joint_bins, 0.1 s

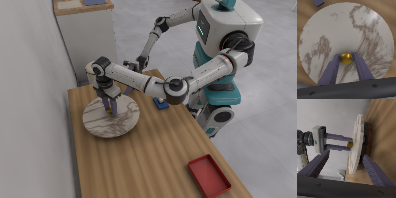R joints 64 25 -104 78 -129 -29 -74, 537 111 87, 34 94 -1, 0 -1 -100, 96. L joints 75 31 -67 61 -109 96 -102, 595 268 74, 0 0 -100, -79 62 0, 41. Torso joints 396. Base. Camera 423 869 746, -1 -71 -71, -100 2 0

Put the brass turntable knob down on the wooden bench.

128 128 128 128 128 128 128 191 128 128 128 129 128 128 121 2 128 128 128 128
